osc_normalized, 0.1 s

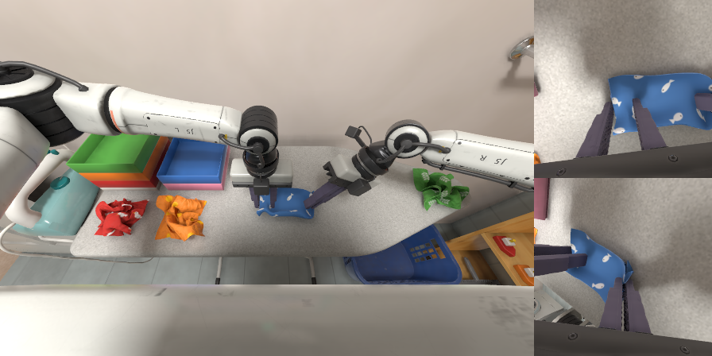R 368 -121 898, -8 52 -85, 12 -84 -52, 4. L 374 7 893, 1 -3 -100, -3 -100 3, 32. Base. Head 0 55. Camera 142 1 1345, 58 0 -82, 0 -100 0

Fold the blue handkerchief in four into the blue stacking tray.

[0.000, 0.000, 0.000, 0.000, 0.000, 0.000, 0.90, 0.000, -0.008, 0.003, -0.001, 0.006, 0.005, 0.59, 0.000, 0.000, 0.000, 0.000, 0.000]
